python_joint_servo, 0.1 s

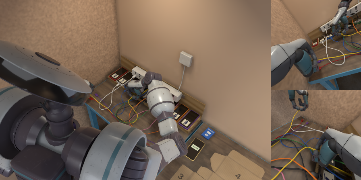R joints 50 12 -43 74 64 -70 -37, 698 89 37, -12 8 -99, 30 95 4, 0, tips 27 45 134, 27 70 137, 9 56 79. L joints 0 27 8 119 36 -54 -4, 571 343 81, 29 -10 -95, -94 17 -30, 0, tips 24 -47 132, 28 -66 135, 9 -55 85. Torso joints 554. Base. Camera -217 -361 1177, 62 29 -72, 41 -91 -1
right.servo_j([0.875, 0.211, -0.752, 1.285, 1.110, -1.227, -0.652])
right.gripper.move(0.000)
right.move_thumb(0.027, 0.045, 0.134)
right.move_index(0.027, 0.070, 0.137)
right.move_middle(0.009, 0.056, 0.079)
left.servo_j([-0.004, 0.474, 0.147, 2.073, 0.629, -0.949, -0.075])
left.gripper.move(0.000)
left.move_thumb(0.024, -0.047, 0.132)
left.move_index(0.028, -0.066, 0.135)
left.move_middle(0.009, -0.055, 0.085)
torso.move(0.554)
base.move(0.000, 0.000, 0.000)

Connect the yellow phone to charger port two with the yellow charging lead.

right.servo_j([0.876, 0.210, -0.751, 1.282, 1.111, -1.227, -0.653])
right.move_thumb(0.028, 0.069, 0.119)
right.move_index(0.032, 0.046, 0.120)
left.move_thumb(0.024, -0.049, 0.131)
left.move_index(0.028, -0.063, 0.133)
left.move_middle(0.009, -0.055, 0.086)
